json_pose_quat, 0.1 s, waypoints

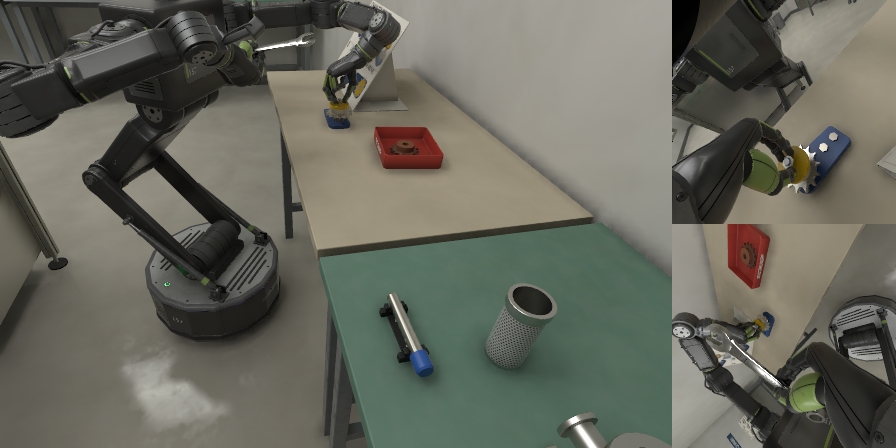R 343 -132 1103, -24 96 15, 27 21 -94, 1, tips 16 38 125, 24 54 126, 7 54 125, -10 43 55, -22 42 50. L 457 131 931, -1 -2 -100, 95 30 -1, 13, tips 17 -32 124, 25 -61 126, 6 -60 124, -10 -43 56, -22 -42 51. Base. Camera 793 -919 1325, -23 75 -61, 94 33 4
{"right": {"position": [0.343, -0.132, 1.103], "rotation": [0.757, -0.626, -0.183, -0.027], "gripper": 0.001, "thumb": [0.016, 0.038, 0.125], "index": [0.024, 0.054, 0.126], "middle": [0.007, 0.054, 0.125], "ring": [-0.010, 0.043, 0.055], "little": [-0.022, 0.042, 0.050]}, "left": {"position": [0.457, 0.131, 0.931], "rotation": [0.003, 0.592, 0.806, -0.011], "gripper": 0.013, "thumb": [0.017, -0.032, 0.124], "index": [0.025, -0.061, 0.126], "middle": [0.006, -0.060, 0.124], "ring": [-0.010, -0.043, 0.056], "little": [-0.022, -0.042, 0.051]}, "base": [0.000, 0.000, 0.000]}

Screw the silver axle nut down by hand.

{"right": {"rotation": [0.757, -0.627, -0.182, -0.028], "gripper": 0.000, "thumb": [0.018, 0.050, 0.120], "index": [0.021, 0.043, 0.122], "middle": [0.006, 0.050, 0.123], "ring": [-0.010, 0.043, 0.056], "little": [-0.021, 0.041, 0.052]}, "left": {"rotation": [0.001, 0.542, 0.840, -0.006], "gripper": 0.023, "thumb": [0.016, -0.026, 0.124], "index": [0.025, -0.068, 0.126], "middle": [0.006, -0.066, 0.125], "ring": [-0.010, -0.042, 0.056], "little": [-0.021, -0.042, 0.051]}, "base": [-0.001, 0.000, -0.001]}
